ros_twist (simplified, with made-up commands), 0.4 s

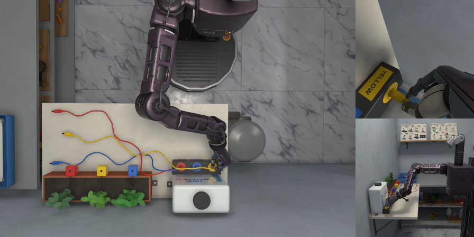R 618 12 81, 77 -41 -48, 40 91 -13, 0, tips 18 33 104, 20 48 106, 5 38 53, -8 36 47, -18 35 43. Base. Camera 399 -160 1207, 2 2 -100, 0 100 2

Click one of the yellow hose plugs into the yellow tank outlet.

twist: {linear: {x: -0.075, y: 0.035, z: 0.049}, angular: {x: 0.00, y: 0.00, z: 0.00}}
gripper: {position: 0.015}
thumb: {thumb_x: -0.006, thumb_y: -0.055, thumb_z: 0.011}
index: {index_x: -0.009, index_y: 0.059, index_z: 0.012}
middle: {middle_x: 0.000, middle_y: -0.002, middle_z: 0.019}
ring: {ring_x: 0.001, ring_y: -0.003, ring_z: 0.019}
little: {little_x: 0.001, little_y: -0.003, little_z: 0.014}
cmd_vel: {linear: {x: 0.000, y: 0.000}, angular: {z: 0.000}}
